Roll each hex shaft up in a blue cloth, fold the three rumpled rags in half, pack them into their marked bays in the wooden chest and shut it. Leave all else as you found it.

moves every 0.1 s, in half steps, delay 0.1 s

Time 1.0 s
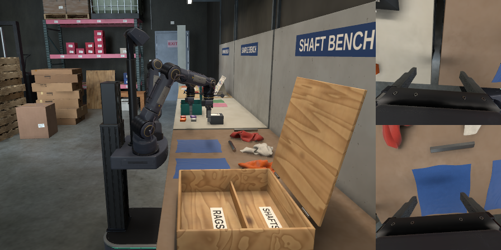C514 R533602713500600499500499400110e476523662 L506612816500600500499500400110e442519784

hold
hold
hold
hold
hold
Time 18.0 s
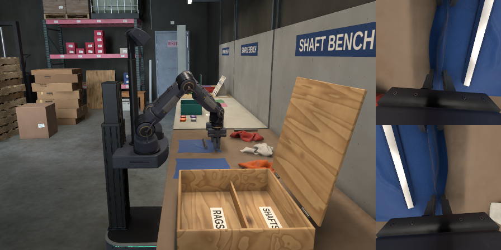C514 R544644686501600500600499500013e496537645 L544644723500600500400500500013e498541769

L497504501500500500495
R496504498500500500497
L497506501502500501497
hold
L497504501
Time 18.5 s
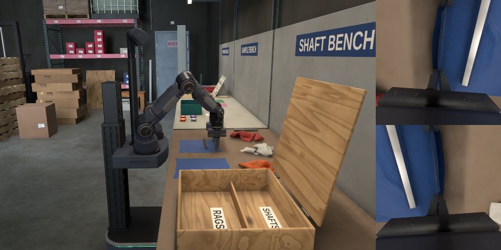C514 R543644686501600501600499500002e496537645 L544644723500600500400500501005e498541769

hold
L497504501500500500497
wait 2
R496506498
L497504501502500501497
hold
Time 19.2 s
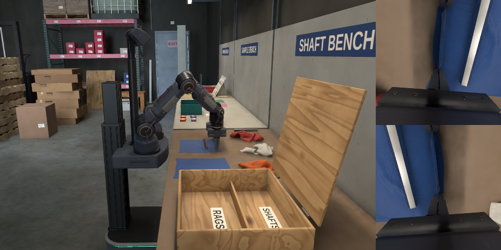C514 R543644686501600501600499500002e496537645 L544644723500600500400500501002e498541769

R496504498
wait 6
R496496498498500499500 L494496504499498497500
R495486497498502495500 L489486503499498493500
R492476498499502488500 L487476503499500488500
R489472499499500484500 L486472502500500482500
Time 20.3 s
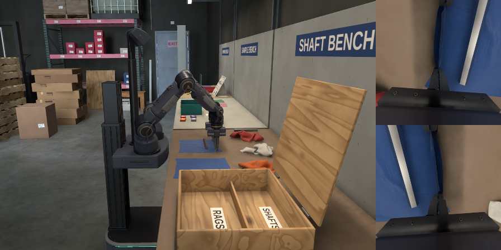C514 R543641686505600500600495499002e493535645 L542641723505600500400505500002e495538770

R487474500498500481500 L486474502501500480500
R483476498498500479500 L484476501501500480500
R480478499498500477500 L484478501499500479500
R480480499500500478500 L479480501500500478500
R478484500499500479500 L477484502500500478500
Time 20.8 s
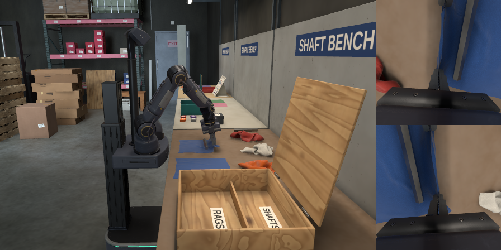C514 R539635686524597500597476499002e482526646 L538635723523597499403523500002e485529769

R477490497499500479500 L477488502500500478500
R476492499498500479500 L477492502500498478500
R476494499498500477500 L475494501502498479500
R474496498500500478500 L474494502502500479500
R471496499500500478500 L472496502500500478500
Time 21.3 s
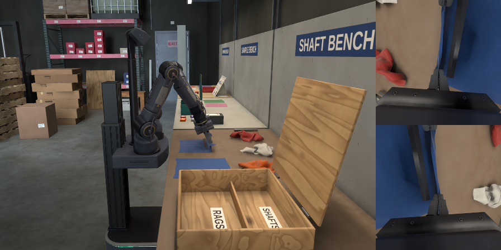C514 R533634686542591500591458500002e472520651 L532633723542591500409542500002e475523766

R473500500499500479500 L472500502500500478500
R474504498498502479500 L472506502502498479500
R475510496498502481500 L477510502501498480500
R477514497498500481500 L479514502501500480500
R480518499500500482500 L481518502500500482500
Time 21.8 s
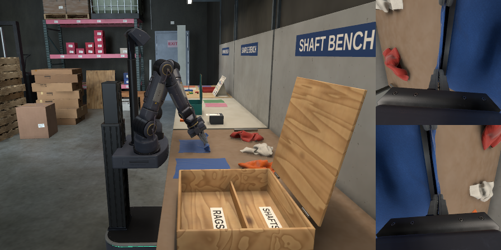C514 R526635686558582499582442500002e466518661 L526635723558581500419558500002e473521760

R485518499499502484500 L484518501501498485500
R491512500501502489500 L490512502501498489500
L495504502
hold
hold
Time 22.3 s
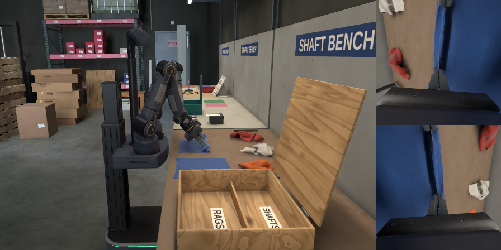C514 R524638686564577500577436500002e469520663 L524638723564577500423564500002e477523757

R499500497498500499514 L499500502500500500514
hold
hold
hold
hold
R499498502
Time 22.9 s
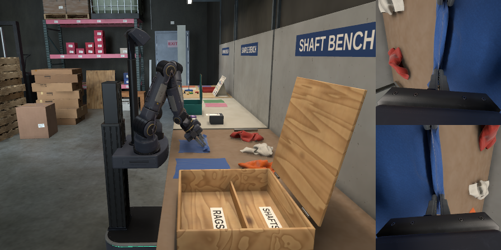C514 R524638685564577499577436500016e469520663 L524638723564577500423564500006e477523757

R499498502
hold
hold
hold
R487500500 L489500499
R475500501 L478500500
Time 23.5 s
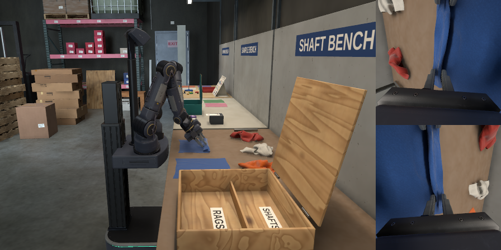C514 R524638686564577499577436500016e469520664 L523638723564577500423564500016e477523757

R466500501502500501500 L469500500499500502500
R464500500501500503500 L467498499501500503500
R467500499500500504500 L469500500500500504500
R473498500499500506500 L473500500501500507500
R482496500501500512500 L482496500501500512500
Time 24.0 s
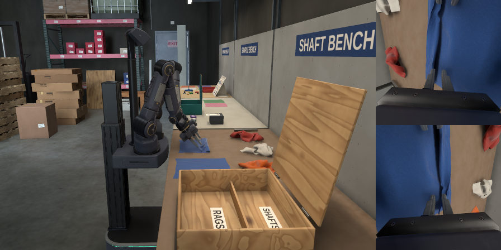C514 R516638686561579499579439500016e466519663 L516638723562579500421562500016e475522757

R489492499500502518500 L489492499500500518500
R496486500501500521500 L494486499499500520500
R496480500501500521500 L494480499499500520500
R496474500501500521500 L494474499501500521500
R493474501499500520500 L494474499501500521500
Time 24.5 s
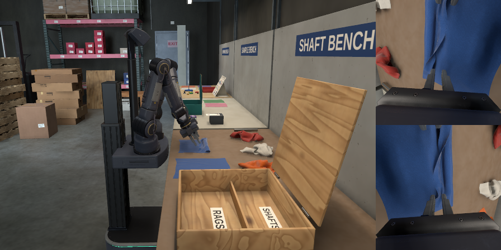C514 R514634686547588499588453499016e460516654 L514634723548588500412548500016e467519764

R495482502500500513500 L495482497500500513500
R496494500
L497498501
hold
hold
hold
